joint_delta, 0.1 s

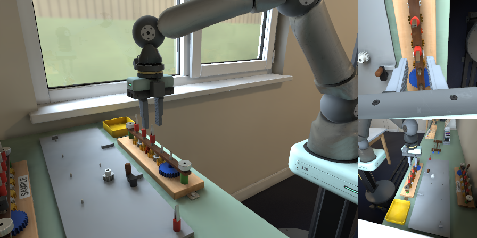R joints 10 34 -18 78 11 70 61, 587 -216 921, 0 0 -100, -100 -1 0, 28. Torso joints 386. Camera 863 333 1143, -52 -79 -33, -84 55 0

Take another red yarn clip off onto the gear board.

R503514502526505461494500
